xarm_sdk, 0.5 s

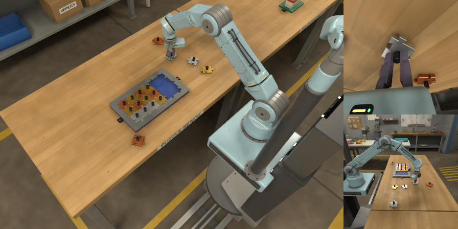R 662 4 28, 0 0 -100, 56 83 0, 13. Base. Camera -117 735 1060, 39 -38 -84, -68 -73 1
arm.set_servo_cartesian([662.2, 4.5, 28.4, -179.7, -0.2, 145.7])
arm.set_gripper_position(159)
base.move(0.0, 0.0, 0.0)

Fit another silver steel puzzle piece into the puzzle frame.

arm.set_servo_cartesian([661.1, 5.3, 45.4, -179.7, -0.2, 146.2])
arm.set_gripper_position(4)
base.move(0.0, 0.2, 0.0)
